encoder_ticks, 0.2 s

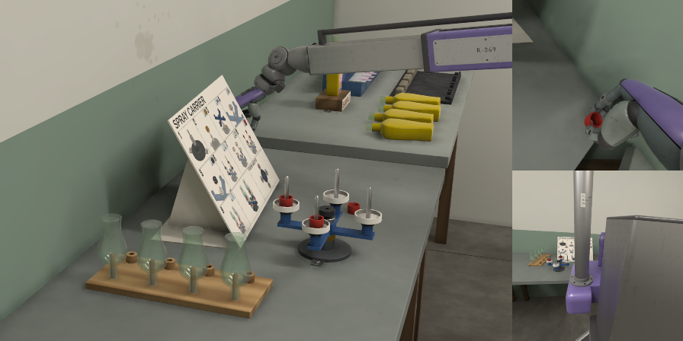R joints 18 79 308 28 -52 -50, 888 -180 50, 0 0 -100, 94 34 0, 20, tips 15 29 122, 24 63 123, 6 65 122, -8 29 71, -16 30 61. Torso joints 701. Base. Camera 207 1932 720, 27 -90 -33, -96 -30 2
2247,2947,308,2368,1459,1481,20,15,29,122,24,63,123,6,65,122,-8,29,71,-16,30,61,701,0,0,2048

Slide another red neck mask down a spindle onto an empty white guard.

2255,2985,293,2353,1428,1503,5,16,41,119,23,57,122,6,61,121,-8,28,67,-15,30,60,701,0,0,2048
